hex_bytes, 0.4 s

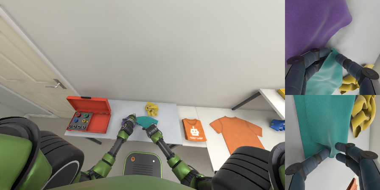R 106 910 293, 24 71 66, 23 -70 68, 11, tips 0 -15 145, 12 13 146, -12 13 146. L -76 907 365, 16 90 39, 7 -41 91, 10, tips 0 14 145, 12 -13 146, -12 -13 146. Base. Camera 941, 0 81 59, 100 0 0

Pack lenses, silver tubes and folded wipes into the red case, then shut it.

7DA7F77DE800800800D6C80080C7FF8007EF7FD8007F48038117F77CA800800800D7A8007F77FD80081280380080A7FC800800800
